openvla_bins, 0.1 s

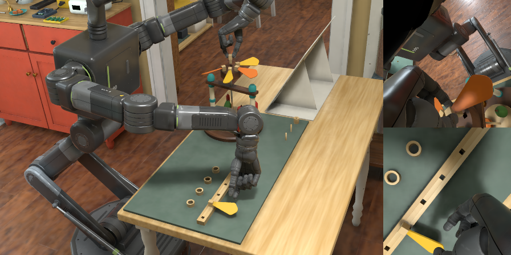R 121 189 1403, -31 92 -23, 33 33 88, 16, tips 15 25 124, 15 69 126, 6 44 74, -10 40 66, -22 39 59. L 134 -256 1692, 4 95 32, 98 3 -20, 1, tips 15 -36 124, 16 -57 125, 6 -45 63, -10 -42 56, -22 -42 51. Base. Camera 955, -8 -85 -52

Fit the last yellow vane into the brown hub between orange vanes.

128 128 128 128 128 128 42 128 128 128 128 128 128 128 128 128 128 128 128 128 128 128 128 129 128 129 127 129 0 128 128 128 128 128 128 128 128 128 128 128 128 128 128 128 128 128 128
